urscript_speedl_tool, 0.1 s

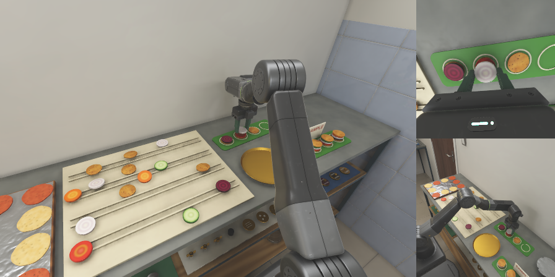R 181 553 827, 0 100 0, 87 0 49, 51. Base. Camera 601, 2 60 80, 100 -3 0

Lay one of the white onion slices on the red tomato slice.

speedl(in_tool([-0.005, 0.008, 0.049, 0.00, 0.00, 0.00]), a=5)
rq_move(141)
set_base([0.000, 0.000, 0.00])
